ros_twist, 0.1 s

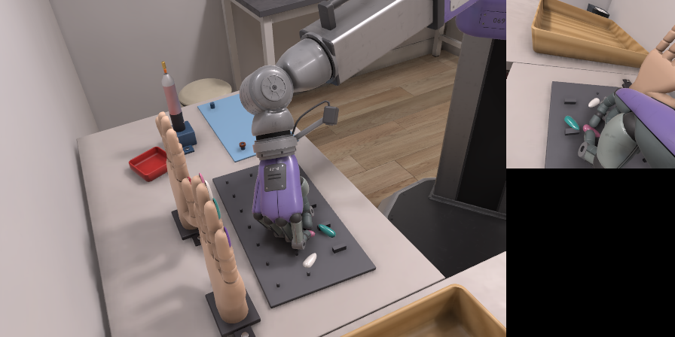R 704 -192 801, -17 22 -96, 94 32 -9, 0, tips 18 37 104, 19 58 103, 7 32 73, -8 28 67, -17 31 58. Base. Camera 1126 35 1312, -64 -47 -61, -52 85 -11

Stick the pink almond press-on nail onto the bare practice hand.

twist: {linear: {x: 0.001, y: 0.006, z: 0.005}, angular: {x: 0.00, y: 0.00, z: 0.00}}
gripper: {position: 0.000}
thumb: {thumb_x: -0.010, thumb_y: -0.010, thumb_z: 0.010}
index: {index_x: 0.000, index_y: 0.000, index_z: 0.000}
middle: {middle_x: 0.002, middle_y: 0.011, middle_z: -0.011}
ring: {ring_x: 0.000, ring_y: 0.000, ring_z: 0.000}
little: {little_x: 0.005, little_y: -0.005, little_z: 0.016}
cmd_vel: {linear: {x: 0.000, y: 0.000}, angular: {z: 0.00}}
